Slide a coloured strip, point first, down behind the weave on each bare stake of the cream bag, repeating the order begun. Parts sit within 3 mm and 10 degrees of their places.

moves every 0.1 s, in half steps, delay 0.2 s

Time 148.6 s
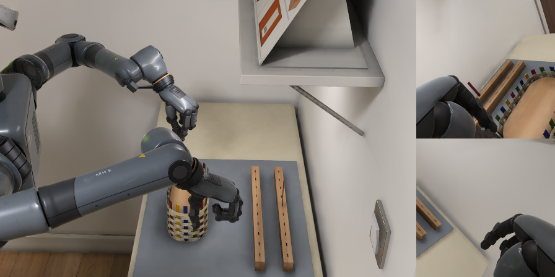C532 R509705500501600500599499516045t517505623i527588625m506544574r487540567e408668453 L488730618505599488413510548000t516460623i524450624m506455564r486458557e400703698

L502570501t503493498i499507497
L499568502t501498499i500503499
L500556500t500501500i500499500
L500538500t500501500i500499500
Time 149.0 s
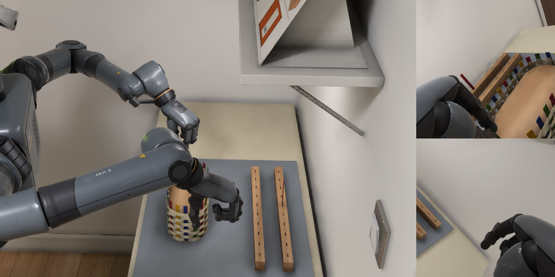C532 R509705500501600500599499516045t517505623i527588625m506544574r487540567e408668453 L488743618505599488413510548000t516460623i524449625m506455564r486458557e399709698

L500522500t500502500i500498500
L500510500t500502500i500498500
Lt501506500i501493500m500500502r500501502
Lt501506500i501492500m500501505r500501505
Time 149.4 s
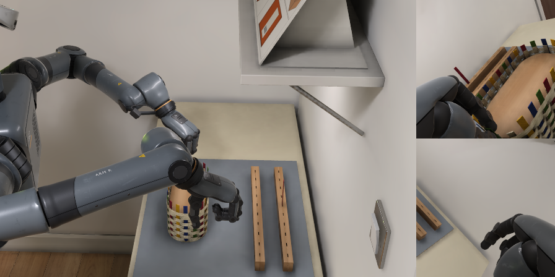C532 R509705500501600500599499516045t517505623i527588625m506544574r487540567e408668453 L488749618505599488413511549000t516463623i524447625m506455564r486458557e398712697

L500496500m500502507r500502506
L503472499498498499500m500501507r500501506
L510446495500494500500m500500505r500501505
L546444484502476501500i500499500m500500503r500500503
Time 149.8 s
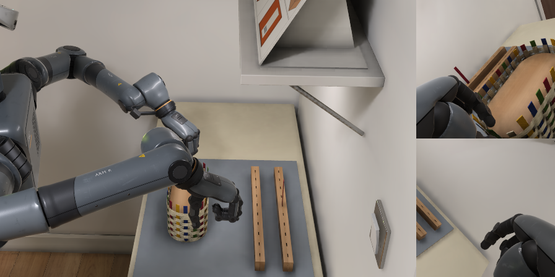C532 R509705500501600500599499516045t517505623i527588625m506544574r487540567e408668453 L489747618506599487413511548004t517468623i525439625m506457571r487460563e398711697

L584454472502456501500m500500502
L610474465501442503500r500500501
L618492459501436503500
L619500457502434501500
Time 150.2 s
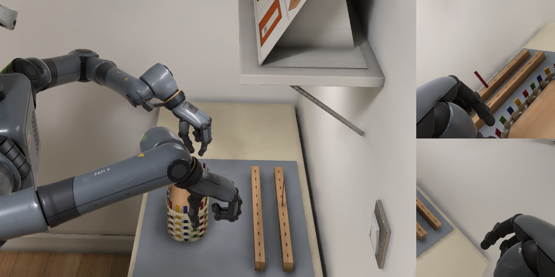C532 R509705501501600500599499516045t517505623i527588625m506544574r487540567e408668453 L504737613507599490403509522005t517469623i525439625m506456574r487460566e416713689

L617502459502434501500
L619502457502432501500
L617504457502434501500
L608504460502444501500e570460362
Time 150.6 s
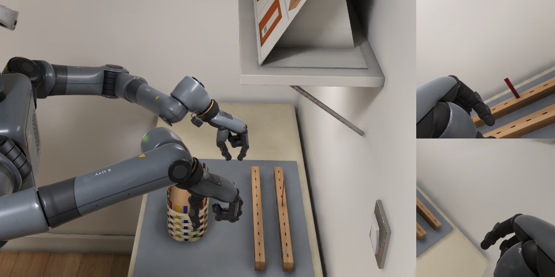C532 R509704501501600500599499516045t517505623i527588625m506544574r487540567e408668453 L529737604509599495404507474005t517469623i525438625m506456575r487460567e439714664

L596504464502454501500e551446367
L571500474502470501500e530452392
L548500483501486498500e515470422
L525502494e507486462
